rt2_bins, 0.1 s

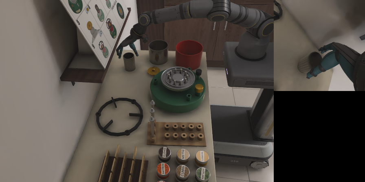R 681 92 89, 0 0 -100, 98 18 0, 81, tips 12 -7 104, 20 86 105, 5 86 105. Base. Camera 427 1001 775, 17 -68 -71, -98 -16 -9

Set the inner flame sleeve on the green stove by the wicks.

0 128 128 126 128 128 128 0 128 128 128 128 128 128 128 128 128 128 128 128
